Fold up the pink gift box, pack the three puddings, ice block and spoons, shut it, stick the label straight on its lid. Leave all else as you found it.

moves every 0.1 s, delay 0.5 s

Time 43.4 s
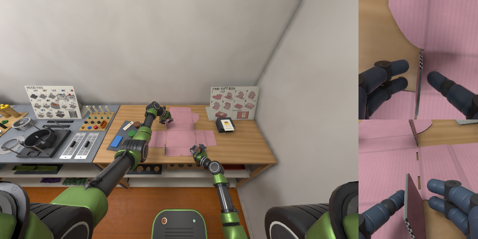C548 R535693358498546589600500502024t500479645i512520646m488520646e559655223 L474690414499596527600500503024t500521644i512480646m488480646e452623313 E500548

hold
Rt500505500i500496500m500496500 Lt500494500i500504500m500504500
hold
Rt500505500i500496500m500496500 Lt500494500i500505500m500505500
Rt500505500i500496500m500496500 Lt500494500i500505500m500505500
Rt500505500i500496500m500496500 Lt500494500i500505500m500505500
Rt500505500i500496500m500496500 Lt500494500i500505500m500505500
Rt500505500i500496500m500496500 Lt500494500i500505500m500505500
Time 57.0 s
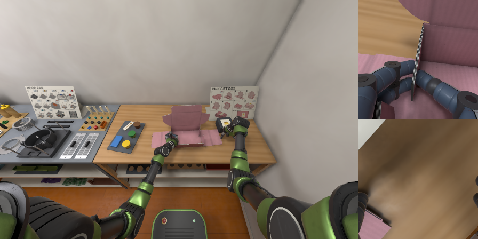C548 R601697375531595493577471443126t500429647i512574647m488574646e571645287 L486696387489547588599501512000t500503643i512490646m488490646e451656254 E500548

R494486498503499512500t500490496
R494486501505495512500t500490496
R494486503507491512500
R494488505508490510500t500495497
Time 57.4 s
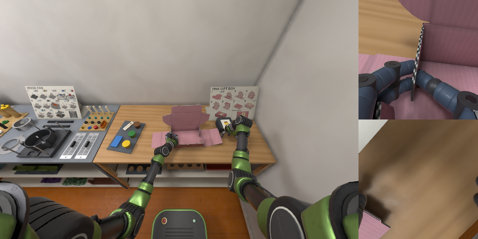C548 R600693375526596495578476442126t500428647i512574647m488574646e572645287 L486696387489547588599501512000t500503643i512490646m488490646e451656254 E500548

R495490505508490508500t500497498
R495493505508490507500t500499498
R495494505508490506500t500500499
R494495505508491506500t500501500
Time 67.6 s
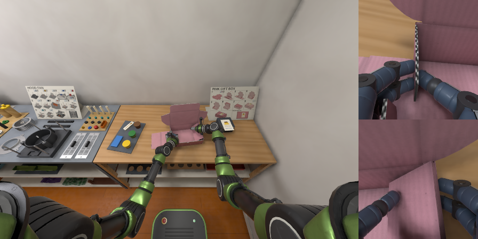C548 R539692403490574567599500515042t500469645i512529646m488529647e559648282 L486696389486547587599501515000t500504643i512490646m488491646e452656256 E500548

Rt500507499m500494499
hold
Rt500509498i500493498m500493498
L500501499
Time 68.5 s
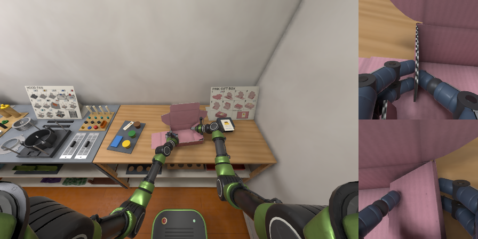C548 R539692402490574567599500515040t500470645i512528646m488528646e559648281 L486696388486547587599502516000t500504643i512490646m488491646e452656255 E500548

R499506500499500498500t500507499i500495499
R499508500498500497500t500506499m500495499
R499509500498500497500i500496499
Rt500505499
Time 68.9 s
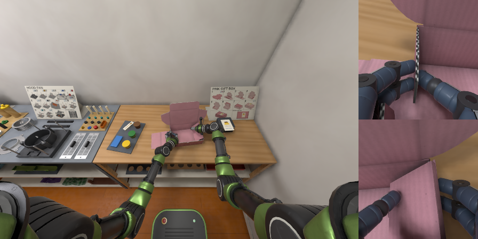C548 R539692402490574567599500515040t500470645i512528646m488527646e559648281 L485695388487545588599500515000t500504644i512490646m488491646e451656254 E500548

Rm500496500
L500499499
Rt500505499i500495499m500494499
Rt500506499i500494499
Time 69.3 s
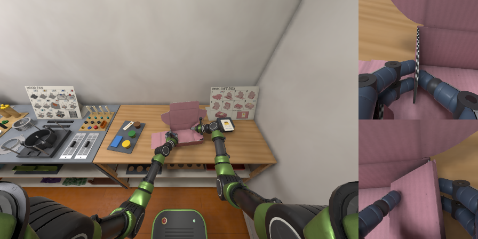C548 R538693403491574566599499515039t500471645i512528646m488527646e559648282 L485695389486544589599500515000t500504644i512490646m488491646e451656255 E500548

R500506499
R501502498501501501500
R501498496502501504500i500493499
R502495493505500506500
R502493489509500507500
R502494484514500506500
R502497478518501506500t500504500i500496499
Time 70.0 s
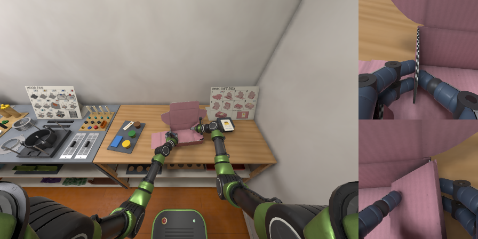C548 R538693403491575566599499515039t500472644i512528646m488528646e559648283 L485695389486544589599500515000t500504644i512490646m488491646e451656255 E500548

R502500476521501505500t500502500i500498499m500496499
R503502476522502505500t500500501i500499500m500498500
R502502479523502504500t500499500m500499500
R502503483521502504500t500499500i500500501
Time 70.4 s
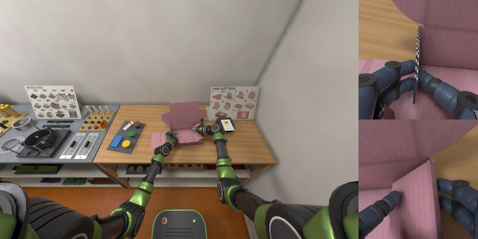C548 R539692400486570570599505514037t500473644i512527646m488527646e560649278 L485695388487544589599500514000t500504643i512490646m488491646e451656254 E500548

R501504492517501502500m500499500
R500504500511501501500
R498507505i500500499
R498508507
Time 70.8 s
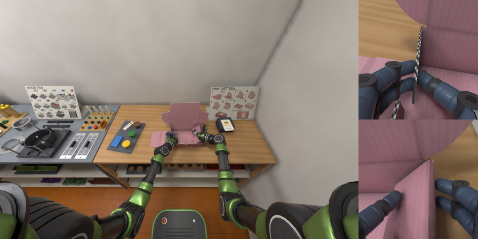C548 R540691393484551585599508514038t500472645i512527646m488527646e560654265 L485695388488544589599500514000t500504643i512491646m488491646e451656254 E500548

R498507507504500501500
R499507506505500501500i500499500
Rt500503500i500498500m500498500
hold
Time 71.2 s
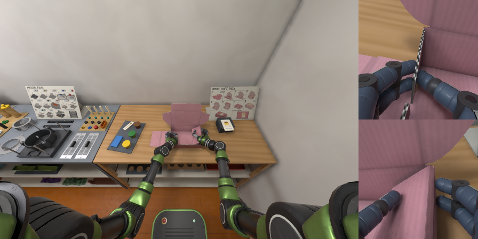C548 R541691392484536592599508514040t500470645i512528647m488527647e560656259 L485695389488544589599500513000t500504643i512491646m488490646e451656255 E500548

Rt500504500i500498500m500497500
Rt500503500i500499500m500499500
R498506502503503499500t500511497i500494498m500493498
R498507502501507498500t500521493i500486496m500485495
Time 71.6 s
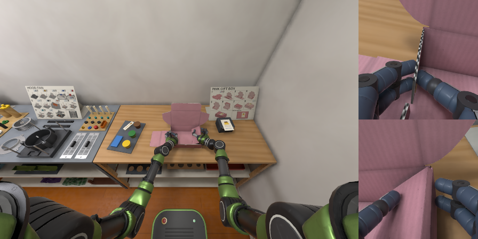C548 R540691394483536592599509515040t500470645i512527646m488527647e559655261 L485695389488544589599500514000t500504643i512491646m488490646e451656255 E500548

R498507501498511497500t500530488i500479493m500478492 Li500523488
R497508500495515497500t500526489
R498509500493514496500t500526489i500482494m500480493
R499511499491511495500t500524490
R500513499489506495500t500521492i500483494m500481493
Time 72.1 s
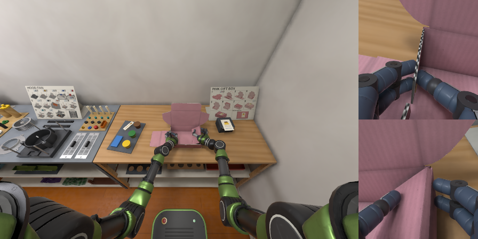C548 R541691394483536592599509515036t500472645i512525646m488525647e560655262 L485695389488544589599500514000t500504643i512491646m488490646e451656255 E500548

R502516500489502495500t500519493i500483494m500481493
R502517499490500496500t500518494i500484495m500482494
Rt500517494i500485495m500483494
hold
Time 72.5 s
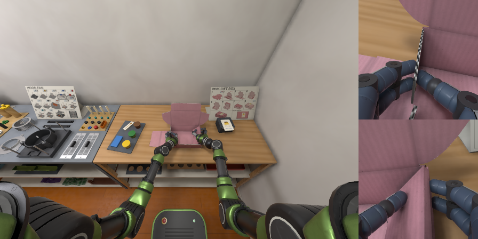C548 R541691394495543590600506503024t500480642i512520645m488521646e558656259 L485695389488544589599500514000t500504643i512491647m488490646e451656255 E500548

Rt500516495i500486496m500484494
hold
hold
R501512499496500501500t500511497i500490497m500489496 L499501499498505500500t500481489i500517491m500516493
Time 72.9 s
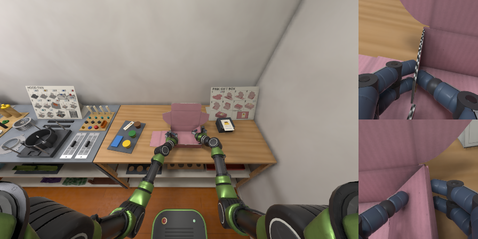C548 R541692395500551586600501499023t500480642i512521645m488521646e558655261 L485695389488544589599500514000t500504643i512491647m488490646e452656256 E500548

R499506500495500504500t500503499i500497499m500497499 L498501498496509499500t500494497i500505498m500505498
R498501500495500506500t500499500i500501500m500501500 L498501497495513499500t500501500i500499500m500499500
R497496501496500507500t500498500i500502500m500502500 L498502497495512499500t500502500i500498500m500498500
R497495501t500497500i500502500m500502500 L498505499498509500500t500503500i500497500m500497500
Rt500498500 L498507502502505500500t500505500i500497500m500496500
L498506505t500509501i500495499m500495500
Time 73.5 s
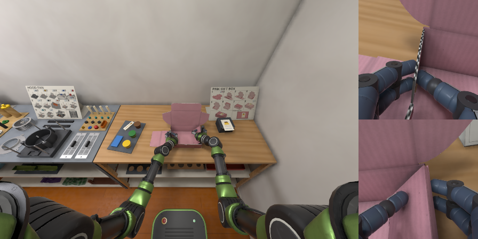C548 R541692395500552586600502499024t500480642i512521645m488521646e558655262 L485695389489545589599500513000t500504643i512491647m488490646e452656256 E500548

L498504508t500508501
Rm500498500 L499503510502500500500t500506501i500498500
Rm500498499 L500503511
L500503508
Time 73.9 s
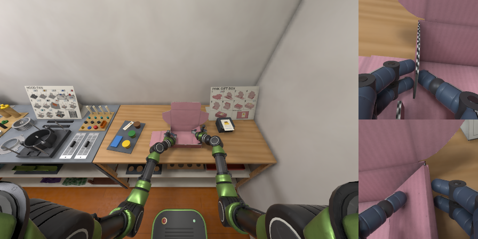C548 R540691394496555583600509499030t500478642i512524645m488525647e558655261 L485696387501549587600500499002t500507644i512488647m488488646e450656255 E500548

Rm500498499
hold
Rt500501501m500497500
hold
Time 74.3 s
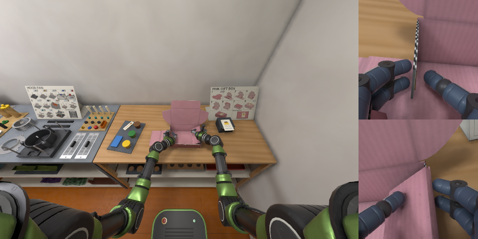C548 R540690394495555583600510499032t500476642i512525645m488526647e558655262 L484697390502548587600500498015t500516645i512484646m488483646e450656258 E500548

hold
Rt500501500 L499496498498501500500
Rm500497499 L497491496495501500500
L496487495492501500500
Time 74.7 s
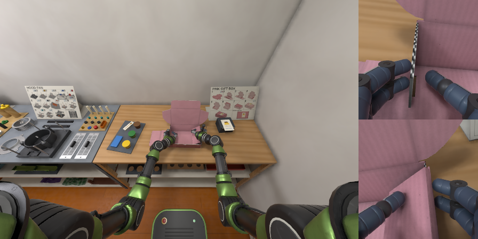C548 R540690394495556583600510499032t500476642i512525645m488526646e558655261 L484697392502548588600500498017t500517645i512484647m488483646e451655259 E500548

L495486495490500500500m500501500
Rt500501499 L496487495489500500500
L496488496490500500500
L497492497
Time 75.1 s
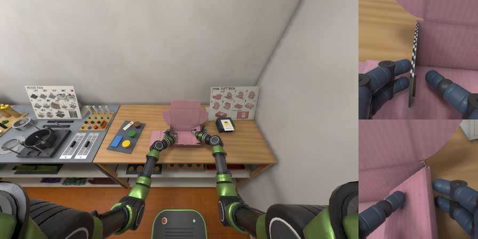C548 R540690394495556583600510499031t500477643i512525645m488525647e558655261 L484697392502548588600500498017t500517645i512484647m488483646e451655260 E500548

Rm500496499
hold
hold
hold
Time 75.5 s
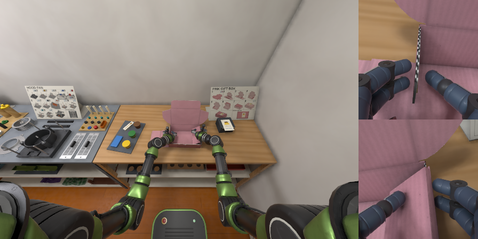C548 R540690394495556583600510499031t500477643i512525645m488525646e558655261 L483693390502557582600500497016t500517645i512484647m488483646e451655260 E500548

L500499499t500496500i500505500m500505500
hold
L500499499t500496500i500506500m500505500
Lt500496500i500506500m500505500
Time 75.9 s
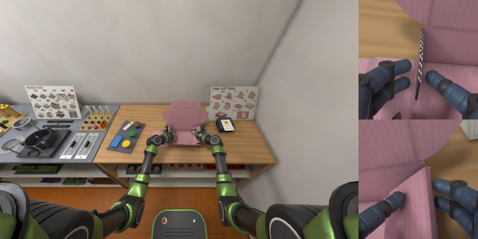C548 R540690394495556583600509499031t500477642i512525645m488525646e558655261 L482691389502562579600500497016t500517645i512484647m488484646e450655261 E500548

Lt500496500i500506500m500505500
Lt500496501i500506500m500505500
Rm500496499 Lt500496500m500505500
Lt500495498i500505498m500504499
Rt500502500 Lt500485491i500513493m500512494
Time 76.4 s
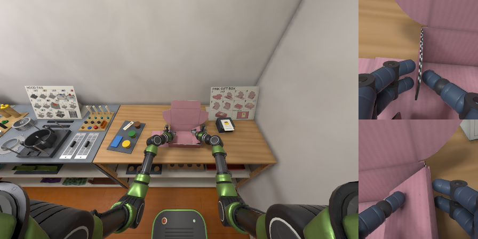C548 R540690394495556583600509499031t500477642i512525645m488525646e558655261 L482691389502562579600500497007t500513645i512489647m488489647e450655260 E500548

Lt500475484i500521488m500519489
Lt500473483i500523487m500521488
Li500523487m500521488
Rm500495499
hold
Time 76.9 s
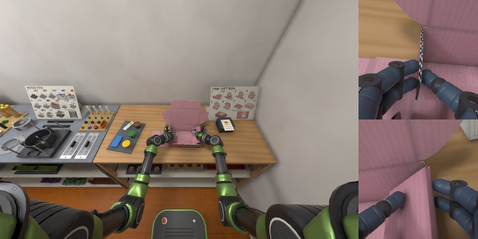C548 R540690394495556583600509499031t500477642i512525645m488525646e558655261 L482691389502562579600500497000t500509646i512493647m488493647e450655260 E500548

hold
Ri500499500 L501501498499500500500
L501504496498500500500
L501506495497500500500
L500508493497501500500
Rt500501500 L500509494496501500500
L500510494496501500500
L500510495496500500500
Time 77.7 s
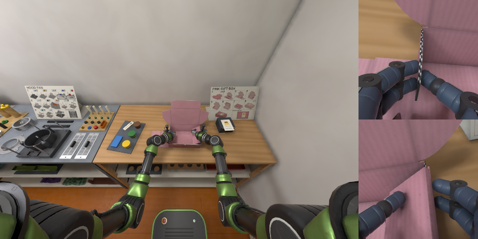C548 R540690394495556583600509499031t500477642i512525645m488525646e558655261 L482692389502562578600500497000t500508644i512494646m488494646e450655260 E500548

R500498499499500501500 L500509496496500500500
R501489498497500502500 L500508497
R502479496494500502500
R503469494491500502500
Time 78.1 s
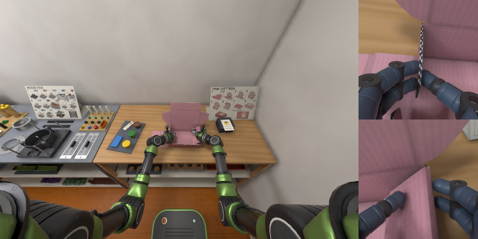C548 R540690394495556583600509499031t500477642i512524645m488525646e558655261 L483693388502564577600500497000t500508644i512494646m488494646e450655260 E500548

R504464491488500502500
R507460487484499502500
R509458483481499500500m500498500
R512458481479498499500t500498501i500502500m500505501
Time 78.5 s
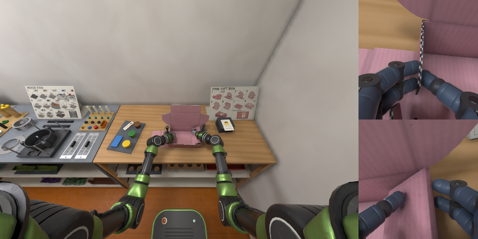C548 R540689394495557582599511499031t500476643i512524645m488525646e558655262 L483694388502566575600499498000t500508644i512494645m488494646e450655261 E500548

R512459481479498498500t500496502i500503501m500507501
R511464483481498498500t500495503i500503501
R508471486485499499500t500496502
R505482491490499499500t500497501i500502500 Li500522489m500522487
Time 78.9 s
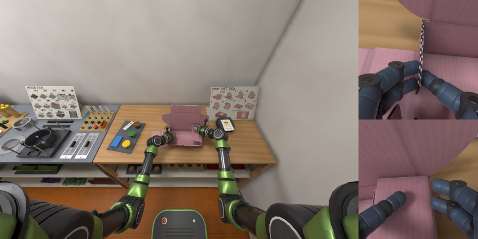C548 R542677390493568573599513498028t500478642i512524645m488521645e559655264 L483694388502566575600499498000t500508644i512494646m488494646e451655261 E500548

R502491495
Ri500501500
hold
hold
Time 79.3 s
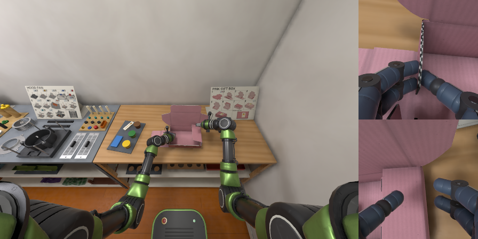C548 R545664384493583555599510498036t500473645i512526646m488527646e560652272 L483694387502566575600499498000t500508644i512494646m488494646e450655261 E500548

hold
hold
R488502492497500499500
R476504484494500497500t500505499i500496499m500496499
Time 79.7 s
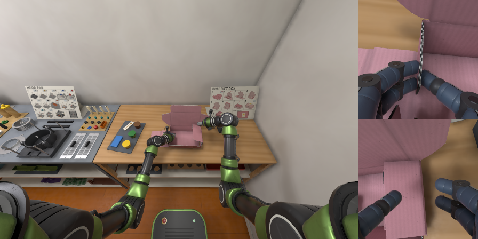C548 R546661382493586550600510498039t500471645i512528646m488527646e561651276 L483694387502566575600499498000t500508644i512494646m488494646e450655261 E500548

R465506476491500495500t500502500i500498500m500498500
R461507474489500494500t500505499i500496499m500496499
R463512474488500494500t500499501i500500501m500500501
R468518477488499495500
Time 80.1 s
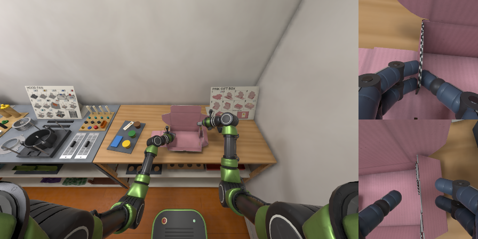C548 R546661382493586550600509498039t500471645i512528646m488527646e561651276 L483694387502566575600499498000t500508644i512494646m488494646e450655261 E500548

R478526484488499497500
R490532490489500499500
R504531495491500500500
R515525496494500500500
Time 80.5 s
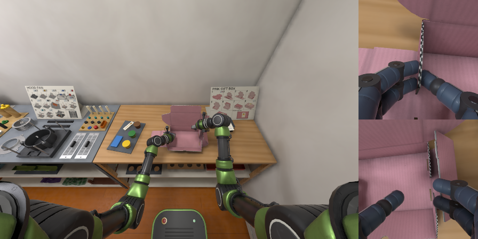C548 R535664375498591541600504497032t500475645i512525646m488524646e557651274 L483694387502566575600499498000t500508644i512494646m488494646e451655261 E500548

R524515497
R529508497
R531504497
R530505497 Li500521490m500523487
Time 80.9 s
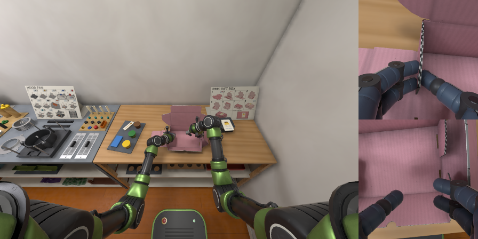C548 R528673369501596528600499497035t500473646i512526647m488525647e554652274 L483694387502566575600499497000t500508644i512494646m488494646e451655261 E500548

R521511497
R511518498
R503523498
R500525497501500500500
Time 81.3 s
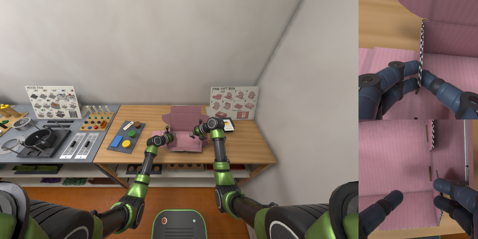C548 R536678368501597524600499497035t500473646i512526647m488525647e556652273 L483694387502566575600499497000t500508644i512494646m488494646e451655260 E500548

R499524497
R499523497
R500516498501500500500
hold
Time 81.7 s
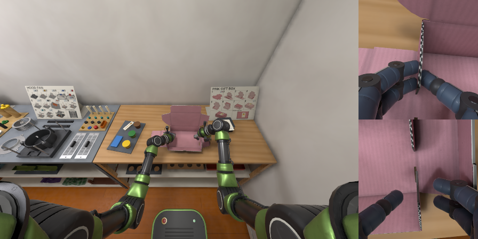C548 R543682367501597524600499497035t500473646i512526647m488525647e558652271 L483694387502566575600499497000t500508644i512494646m488494646e450655261 E500548

R500502500 Lt500475485m500524486
hold
hold
Rt500506500i500495500m500494500
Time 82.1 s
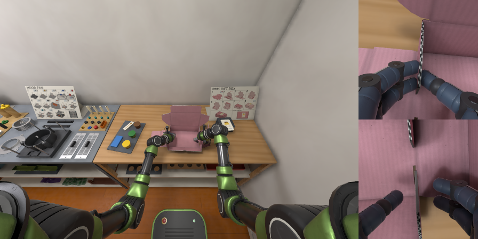C548 R543690367501597525600499498035t500473646i512526647m488525647e558653268 L483694387502566575600499497000t500508644i512494646m488494646e451655261 E500548

hold
Rt500506500i500495500m500494500
Rt500506500i500495500m500494500
Rt500506500i500495500m500494500
Rt500506500i500495500m500494500
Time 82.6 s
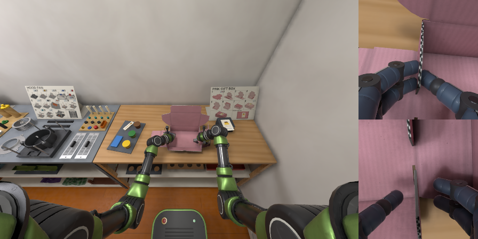C548 R543692367501597526600499497035t500474646i512526647m488525647e558654267 L483694387502566575600499497000t500508644i512494646m488494646e451655261 E500548

Rt500506500i500494500m500494500
Rt500506500i500495500m500494500
Rt500506500i500494500m500494500
Rt500506500i500494500m500494500
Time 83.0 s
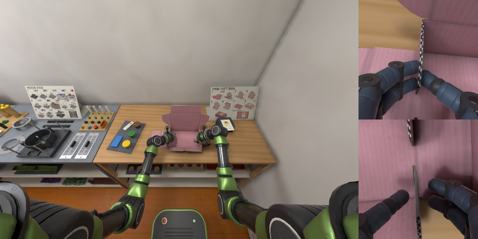C548 R543692367501597526600499497020t500482646i512519647m488518647e558654267 L483694387502566575600499497000t500508644i512494646m488494646e451655261 E500548

Rt500505500i500494500m500494500
Rt500501499i500494499m500499499
Rt500507497i500495498m500494497
Rt500519490i500488494m500485493
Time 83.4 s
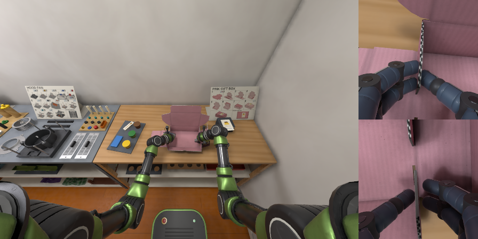C548 R543692367501597526600499498006t500489646i512513647m488511647e558654267 L483694387502566575600499497000t500508644i512494646m488494646e451655261 E500548

Rt500528482i500480489m500478488 Li500520491m500524485
Rt500529481i500478488m500476487
Ri500478488
hold
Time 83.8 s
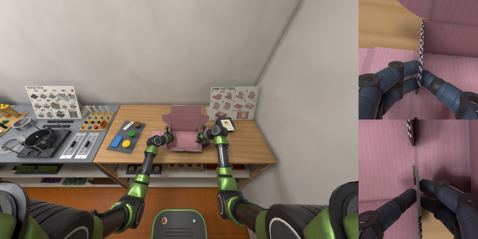C548 R543692367501597526600499498000t500491646i512508647m488508647e558654267 L483694387502566575600499497000t500508644i512494646m488494646e451655261 E500548

hold
hold
hold
R500499499
R501499499
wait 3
R498503502498500500500
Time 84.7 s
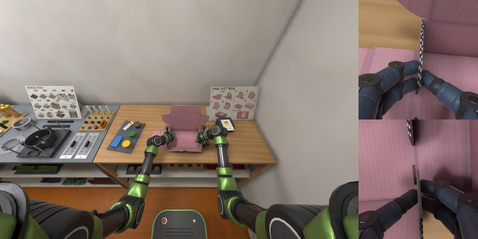C548 R543692367501597526600499497000t500494645i512508646m488507647e558654267 L483694387502566575600499497000t500508644i512494646m488494646e450655261 E500548

R496506504496500500500
R496508507494500500500
R498509508493500500500
R499510509492500501500 Lm500525484
R500510509492500501500
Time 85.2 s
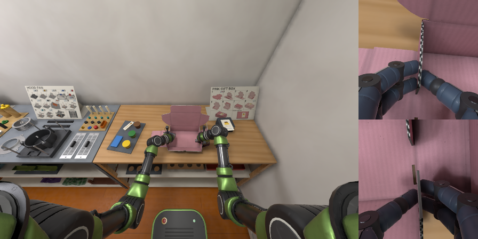C548 R543692366501597526600499497000t500494645i512508646m488507647e558654267 L483694387502566575600499497000t500508644i512494646m488494646e451655261 E500548

R500511509492500501500t500526483i500478487
R500512509493501500500
R500513508493501500500
R500513507493500500500
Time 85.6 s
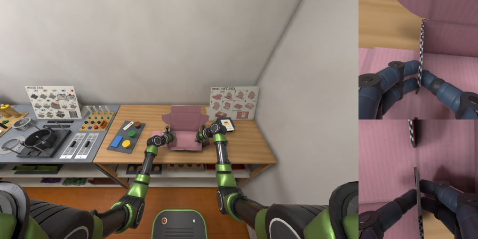C548 R542693369502598521600499497000t500494645i512508646m488507646e558652272 L483695388502566575600499497000t500508644i512494646m488494646e451655261 E500548

R499512506494500501500
R499512504496500501500
R500512503497501501500t500525484i500476486m500475487
R500513502497500500500
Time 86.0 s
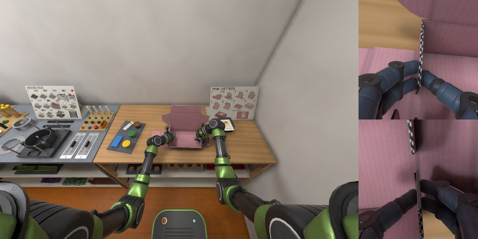C548 R542695372501599511600499498000t500494644i512508647m488507646e558649280 L483695388502566575600499497000t500508644i512494646m488494646e451655261 E500548

R500514501
R499514500499500500500
R499512499
hold
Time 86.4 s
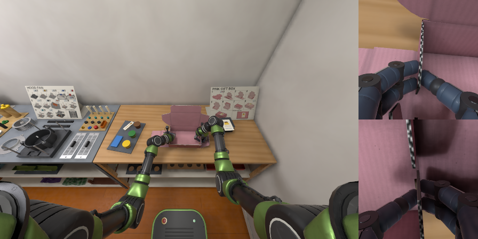C548 R542697374501600503600499498000t500495644i512508647m488508646e558646286 L483695388502566575600499497000t500508644i512494646m488494646e451655261 E500548

R500508497
hold
Rt500525486
hold
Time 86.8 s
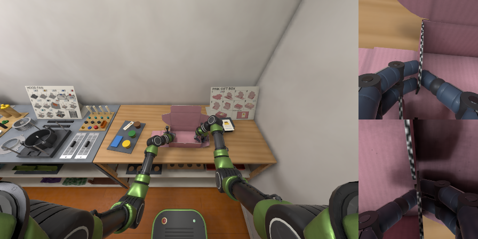C548 R542699375501600500600499498000t500495644i512508647m488508646e558645289 L483695388502566575600499497000t500508644i512494646m488494646e451655261 E500548

L500506499500500500500
L500507498505500500500
L500508498511501500500
L500510497516501500500
L500511497517501500500
L500511497515500499500
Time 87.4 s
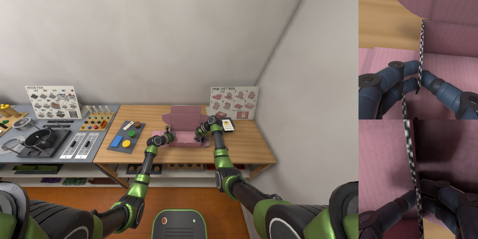C548 R542700376501600500600499498000t500495644i512508647m488508646e558644289 L483695388502566575600499497000t500508644i512494646m488494646e451655261 E500548

L499511498510500499500
Ri500475485 L499510498505500500500t500474484i500523487m500521489
hold
hold
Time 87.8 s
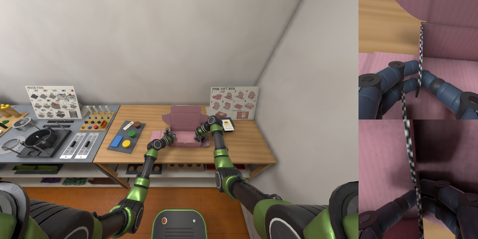C548 R542700376501600500600499498000t500495644i512508647m488508646e558645289 L483695388503554584600500497000t500508644i512494646m488494645e450656258 E500548

hold
R499505497t500513494i500487494m500487495
R500503497t500499500i500499500m500499500
R500500497t500499500i500501500m500501500
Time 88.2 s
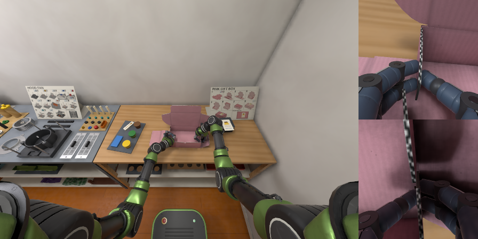C548 R542700376501600500600499498000t500494644i512508647m488508646e558644290 L483695388503547588600500497000t500508644i512494647m488494645e450656256 E500548

R499496497t500498500i500503500m500502500
R499484498501500500500t500497500i500504500m500503500
R499472500503500500500t500492500i500508500m500508500
R499462501504500500500t500488501i500509500m500511500
R499459501505500500500m500508500
R497457501507500501500
